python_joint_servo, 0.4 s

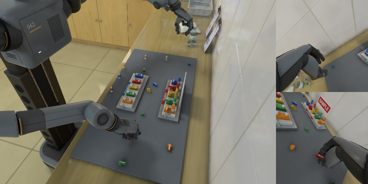R joints 45 63 -71 110 47 -37 29, 562 -136 50, 0 0 -100, 76 65 0, 9, tips 17 35 123, 25 59 125, 6 61 124, -13 40 66. L joints 68 100 -80 100 78 -43 39, 606 502 250, 0 0 -100, -98 -21 0, 30, tips 17 -24 123, 26 -70 125, 6 -70 125, -13 -40 67. Torso joints 699. Base. Camera 786 -545 755, -29 66 -69, 92 40 0
right.servo_j([0.779, 1.100, -1.239, 1.913, 0.827, -0.640, 0.502])
right.gripper.move(0.009)
right.move_thumb(0.017, 0.035, 0.123)
right.move_index(0.025, 0.059, 0.125)
right.move_middle(0.006, 0.061, 0.124)
right.move_ring(-0.013, 0.040, 0.066)
left.servo_j([1.190, 1.737, -1.400, 1.750, 1.369, -0.744, 0.687])
left.gripper.move(0.030)
left.move_thumb(0.017, -0.024, 0.123)
left.move_index(0.026, -0.070, 0.125)
left.move_middle(0.006, -0.070, 0.125)
left.move_ring(-0.013, -0.040, 0.067)
torso.move(0.699)
base.move(0.000, 0.000, 0.000)

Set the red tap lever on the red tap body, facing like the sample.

right.servo_j([0.875, 1.001, -1.273, 1.995, 0.890, -0.722, 0.396])
right.gripper.move(0.000)
right.move_thumb(0.018, 0.042, 0.122)
right.move_index(0.025, 0.054, 0.123)
right.move_middle(0.006, 0.058, 0.124)
right.move_ring(-0.013, 0.040, 0.061)
left.move_thumb(0.017, -0.023, 0.123)
left.move_middle(0.006, -0.070, 0.124)
left.move_ring(-0.013, -0.040, 0.068)
